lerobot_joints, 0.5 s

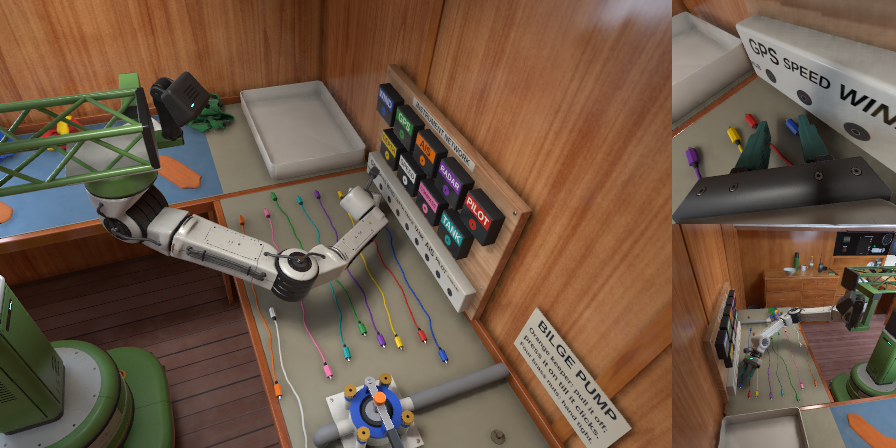R joints 39 74 -97 75 -77 28 -32, 986 168 860, 49 65 -58, 80 -61 0, 40. Torso joints 333. Base. Camera 453 -827 1865, 28 64 -71, 94 -34 5
{"j1.pos": 38.8, "j2.pos": 74.4, "j3.pos": -96.7, "j4.pos": 74.5, "j5.pos": -77.4, "j6.pos": 28.4, "j7.pos": -31.9, "grip.pos": 43, "t1.pos": 332.9, "forward.pos": 0.0, "left.pos": 0.0, "turn_left.pos": 0.0}

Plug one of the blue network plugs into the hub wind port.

{"j1.pos": 36.0, "j2.pos": 72.1, "j3.pos": -94.6, "j4.pos": 68.6, "j5.pos": -75.1, "j6.pos": 29.2, "j7.pos": -37.0, "grip.pos": 42, "t1.pos": 332.7, "forward.pos": -0.3, "left.pos": -0.1, "turn_left.pos": 0.0}
